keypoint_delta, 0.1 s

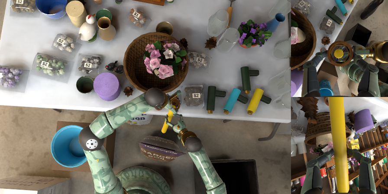R 110 1186 154, -45 50 74, -89 -18 -41, 15, tips 0 -12 95, 0 14 95. L 113 1077 180, 46 89 1, 38 -19 -90, 37, tips 0 25 96, 0 -23 96. Camera 1389, 0 98 19, 100 0 0

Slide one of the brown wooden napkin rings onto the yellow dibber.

R500500500487497494513503506t500533472i500459452 L499505500495503513506497487t500460473i500547455
